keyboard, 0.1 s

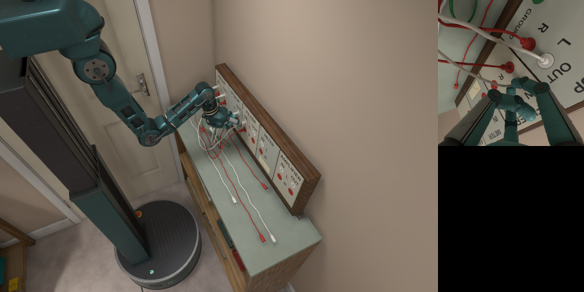R 64 834 814, 74 64 21, 54 -75 39, 15, tips 0 29 105, 8 5 152, -8 5 152. Base. Camera 1864, -2 77 64, 100 2 0

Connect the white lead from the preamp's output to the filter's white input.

> z2 thumb 0 0 1 index -2 -1 -1
